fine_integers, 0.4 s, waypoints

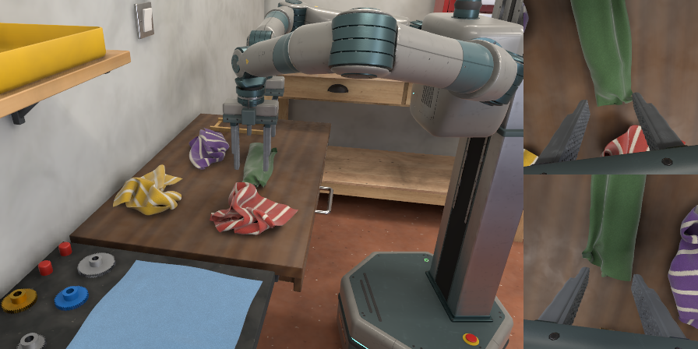R 586 -41 871, 0 0 -100, 99 -13 0, 62. L 612 193 870, 0 0 -100, -99 13 0, 63. Base. Camera 594 1177 1333, -1 -89 -45, -100 1 1
58612,-4109,87093,23566,20774,-24,6185,61246,19316,86979,20687,-23565,5,6269,0,0,0

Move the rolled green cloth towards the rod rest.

59165,-3645,82704,23562,20780,-31,6185,61108,18920,82520,20690,-23559,2,5669,-1,0,0
